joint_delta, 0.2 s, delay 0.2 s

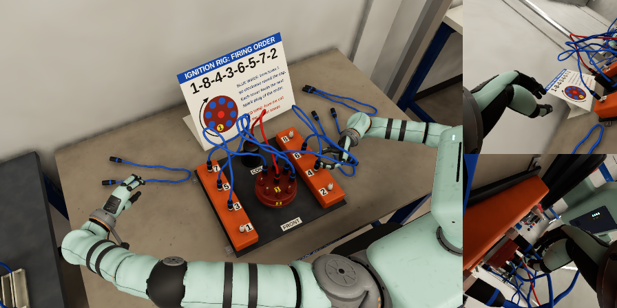R joints 49 45 -57 81 -47 84 -36, 439 -40 120, 26 97 -1, -97 26 3, 23, tips 13 21 104, 20 57 105, 5 57 105. L joints 81 86 -120 49 -105 -101 -88, 524 513 241, 49 -57 -66, -40 52 -75, 22, tips 13 -22 105, 20 -57 105, 5 -57 105. Torso joints 258. Base. Camera 4 460 1052, 52 -22 -83, -43 -90 -3

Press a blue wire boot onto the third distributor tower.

R496508501504500505497500t500499500i500500500m501501500 L501501500501499501500500t500500500i500500500m500500500 B500500500
